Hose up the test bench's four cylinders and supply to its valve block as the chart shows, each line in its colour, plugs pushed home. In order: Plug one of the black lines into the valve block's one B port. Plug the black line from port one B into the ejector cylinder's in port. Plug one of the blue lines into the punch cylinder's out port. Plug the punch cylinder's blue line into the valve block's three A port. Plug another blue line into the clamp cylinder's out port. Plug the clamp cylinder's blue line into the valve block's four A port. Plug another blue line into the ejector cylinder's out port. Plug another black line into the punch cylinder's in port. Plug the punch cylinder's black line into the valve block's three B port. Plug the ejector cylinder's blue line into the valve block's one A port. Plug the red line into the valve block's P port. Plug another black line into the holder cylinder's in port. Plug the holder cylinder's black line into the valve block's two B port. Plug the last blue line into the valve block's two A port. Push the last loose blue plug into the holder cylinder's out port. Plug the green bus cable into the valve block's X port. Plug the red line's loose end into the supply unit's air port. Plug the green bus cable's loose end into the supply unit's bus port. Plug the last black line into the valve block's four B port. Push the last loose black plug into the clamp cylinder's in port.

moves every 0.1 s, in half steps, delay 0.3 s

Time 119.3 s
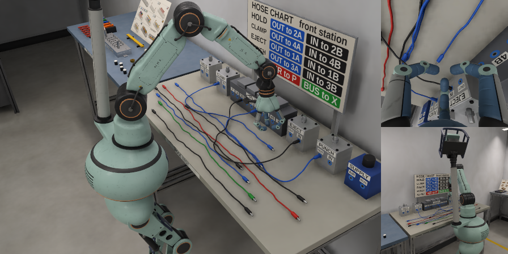C534 R565729582508599489586499551024t500480633i518510633m483510633e492614585

R498552502
R498540502500502500500
R500534500
R500530500
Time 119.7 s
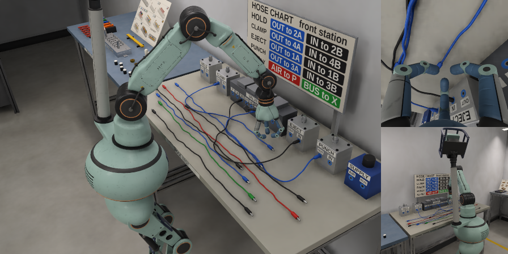C534 R565741582508599488589498546024t500480633i518510633m483510633e498619585

R500516500
hold
R500500500
hold
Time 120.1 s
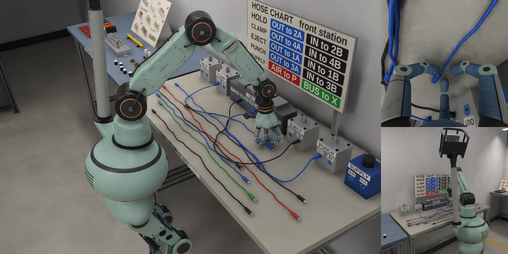C534 R565749582508599488589498545024t500480633i518510633m483510633e502623586

hold
R500504500
R500508500i499500500
R500500500
R500498498
hold
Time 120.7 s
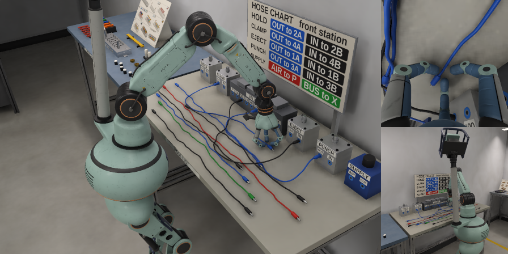C534 R565750582508599488589498545024t500480633i517510632m483510633e502624586

hold
Ri501500501
hold
Rt500505500i496497501m504497500
